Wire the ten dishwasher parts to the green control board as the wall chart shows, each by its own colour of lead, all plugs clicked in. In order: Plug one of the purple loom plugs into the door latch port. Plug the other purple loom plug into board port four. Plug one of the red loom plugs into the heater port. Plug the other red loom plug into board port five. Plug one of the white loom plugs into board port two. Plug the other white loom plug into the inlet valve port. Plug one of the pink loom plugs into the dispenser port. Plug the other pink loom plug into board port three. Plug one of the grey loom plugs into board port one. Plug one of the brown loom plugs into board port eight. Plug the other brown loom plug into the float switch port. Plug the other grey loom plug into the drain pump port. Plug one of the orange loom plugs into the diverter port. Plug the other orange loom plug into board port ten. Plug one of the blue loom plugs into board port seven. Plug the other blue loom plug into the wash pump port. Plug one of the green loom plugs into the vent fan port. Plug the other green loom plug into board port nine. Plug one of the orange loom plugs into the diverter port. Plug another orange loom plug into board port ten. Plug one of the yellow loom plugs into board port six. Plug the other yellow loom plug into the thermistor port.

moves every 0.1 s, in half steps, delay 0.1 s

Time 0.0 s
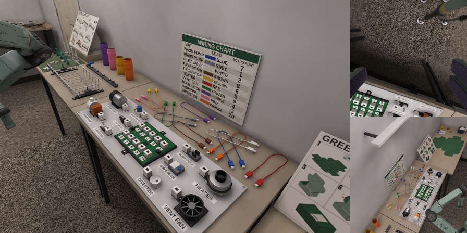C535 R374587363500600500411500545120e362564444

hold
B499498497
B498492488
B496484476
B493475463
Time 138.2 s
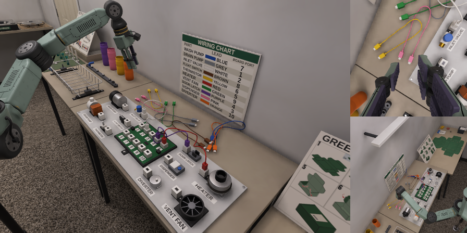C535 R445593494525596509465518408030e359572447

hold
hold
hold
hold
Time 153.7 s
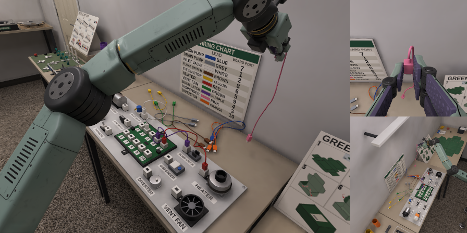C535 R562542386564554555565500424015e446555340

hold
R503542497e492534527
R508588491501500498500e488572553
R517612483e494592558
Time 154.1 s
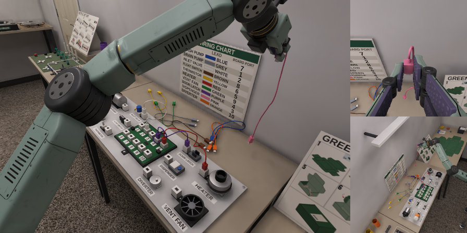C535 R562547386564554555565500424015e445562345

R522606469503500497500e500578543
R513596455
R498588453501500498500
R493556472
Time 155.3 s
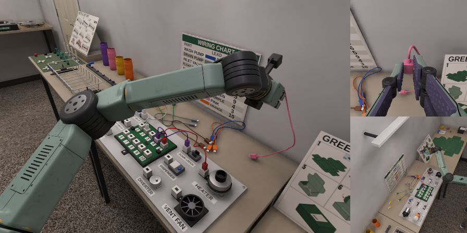C535 R565574376565552556565500424015e441576353

hold
hold
hold
B499502500
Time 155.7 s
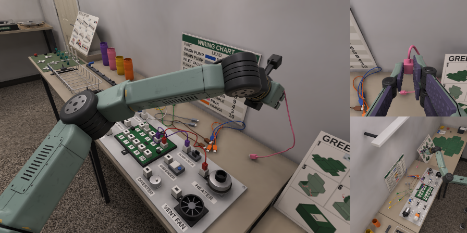C535 R565574376565552556565500424015e441576353

B495508500
B490517500
B484525500
B480533500
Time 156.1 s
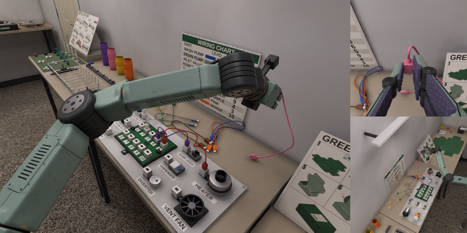C535 R560575378565552556565500424015e435576355

B477537499
B476538499
B477537499
R500500500 B480533500
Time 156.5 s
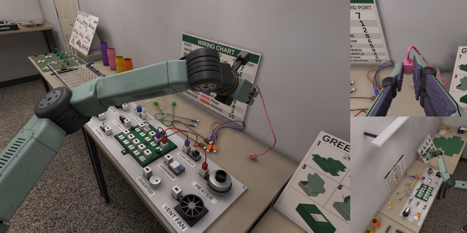C535 R543574383565552555565500424015e418576360

B484527500
B489517500
R504502498500500500500 B494509500
hold
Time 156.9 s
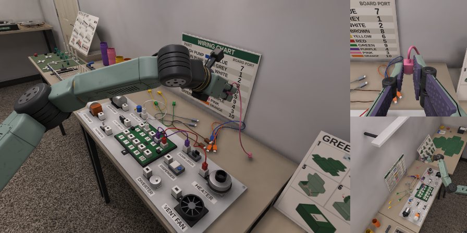C535 R532574386566551555565500424015e408576363

hold
hold
hold
hold
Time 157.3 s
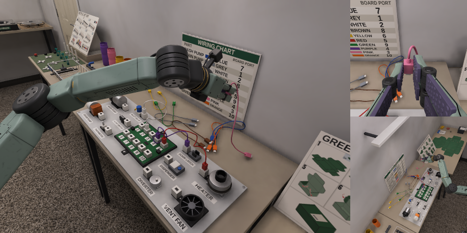C535 R532575386565551555565500424015e409576363

hold
hold
R466528497
R432558493501500498500
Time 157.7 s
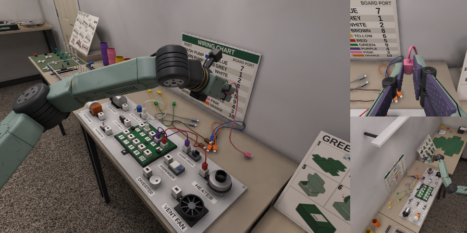C535 R532575386566551555565500424015e406576364

R412576494
R412580494500500497500
R417582494
R419586492501500498500
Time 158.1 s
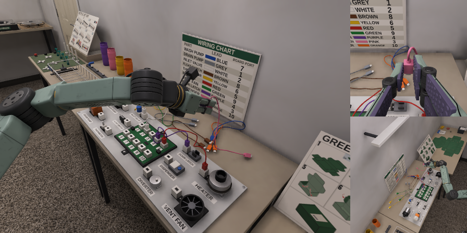C535 R517588385567549556565499424015e392583369

R426588493
R432594493501500498500
R436598494
R439596494
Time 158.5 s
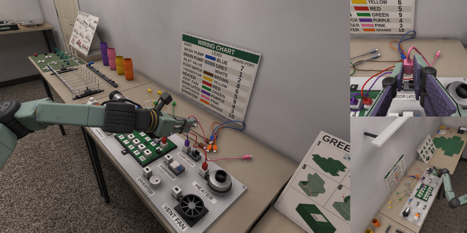C535 R500608383567547557565499424015e371598372

R439598494501500498500e432560493
R442594494
R463558494
hold
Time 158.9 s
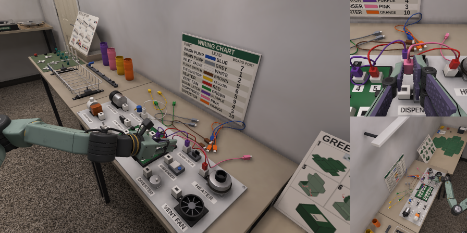C535 R489625382568546557565499424015e361608370

hold
hold
R500500500
hold
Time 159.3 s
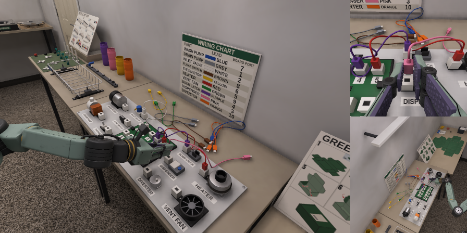C535 R487628381568547557565499424015e359609370

R500500500
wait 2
R499514502498502499500
R497528503
R497528503
R499518502
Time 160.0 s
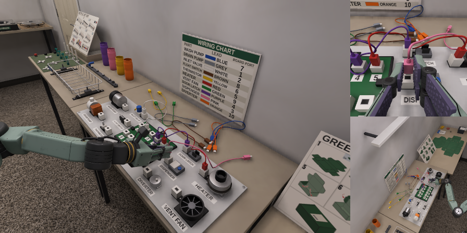C535 R487632382569547556564498423015e358613369

R499512502499500502500
R499512502
R500512500
R500514500499500502500
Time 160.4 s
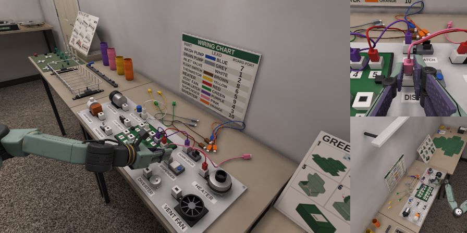C535 R487634382568547556564498423015e357614369

R502522501496500505500
R503528503495500506500e506492502
R503524503495500506500e506492502
hold
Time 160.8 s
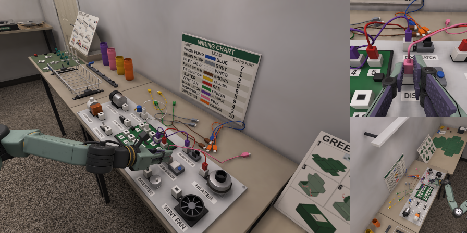C535 R487636382568548555564498423015e358614369

hold
hold
R502508501497500503510
R502502501497500503511
R503494503
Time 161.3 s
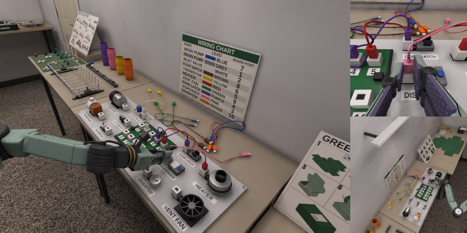C535 R487637382567550555564498423017e358614369

R503494503499500502500
hold
R495496496
R469478475
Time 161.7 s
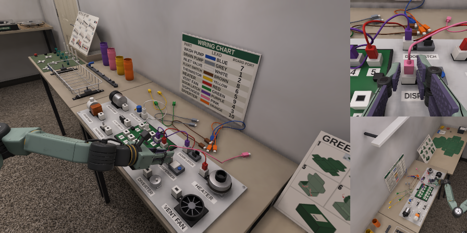C535 R487636382567551554564498423026e358612370

R445454457500500503504
R455432466495504514500
R485420490492510527500e505394497
R503410503488514535500
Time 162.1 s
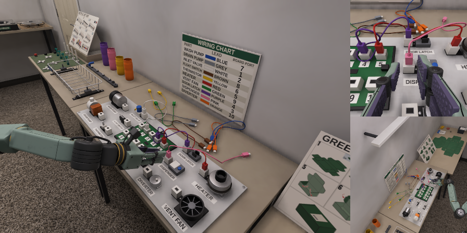C535 R479626376565556552562501422030e354600368

R503406503487516536500
R502406501485516535500
R507412501487516533500
R520418499485518532500
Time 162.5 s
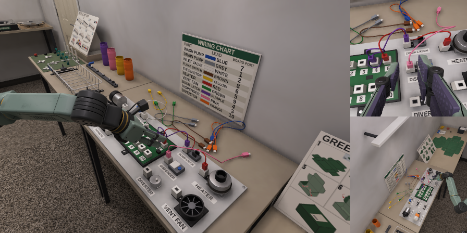C535 R479607377553575539552508415030e362581367

R531426495486518531500
R524454494490510520500
R510482498
R500500503500500500500
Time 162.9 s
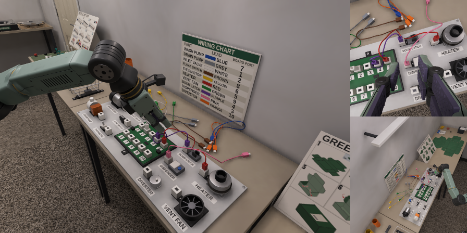C535 R484595376543586528542509410030e373573366

hold
R500502500
hold
hold
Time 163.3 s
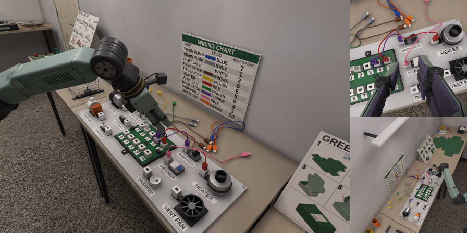C535 R484595376543586528542508410030e373573366

B503498500
B512494500
B524488500
B538482500
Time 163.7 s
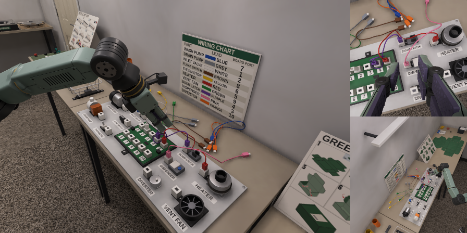C535 R485594376543586528542508410030e375573366

B548477500
B554475500
B557473500
B557473500
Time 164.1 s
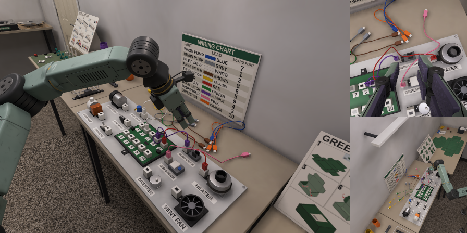C535 R508595383543586528542508410030e401573373

B554474500
B548477500
B538482500
B527487500
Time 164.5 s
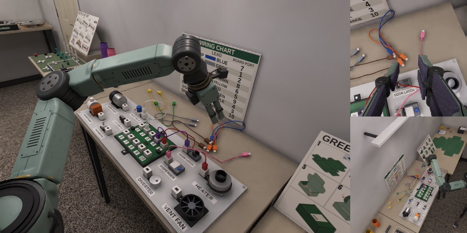C535 R529595389542586528542509410030e418573378

B513494500
hold
hold
hold
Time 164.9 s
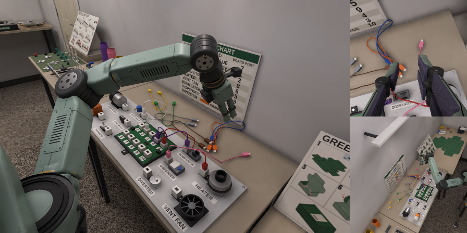C535 R537595391542586528542509410030e426573381

hold
hold
hold
R536498505503514503500
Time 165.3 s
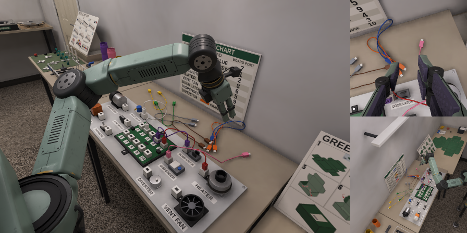C535 R536595391543586528542509410030e425573380

R574498509505526507500
R597504514506534508500
R593512512509534508500
R571536510509534505500
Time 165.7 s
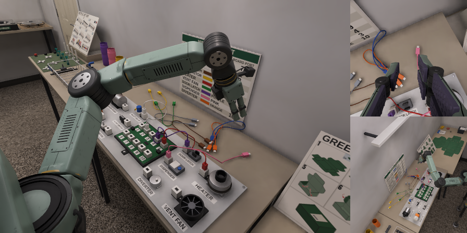C535 R551595393543587523524513404030e442574381

R554562508509534505500
R535584509509534502500
R522588506509534502500
R513592503509534502500
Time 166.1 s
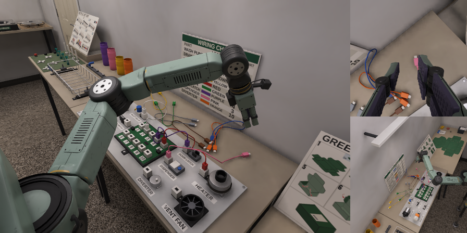C535 R561606395544588518503518402030e447580383

R513592501507532504500
R514596502507528504500
R514590502509528502500
R507558501522548506500
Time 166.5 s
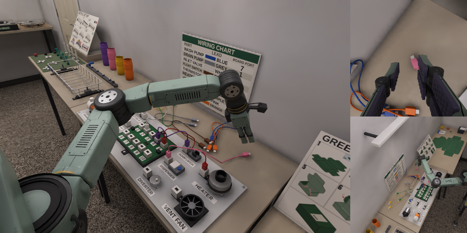C535 R564628395545588512478524405030e448593386

R502522501537574509500
R500500500545588510500
R500498500547592510500
R500500500549592511500
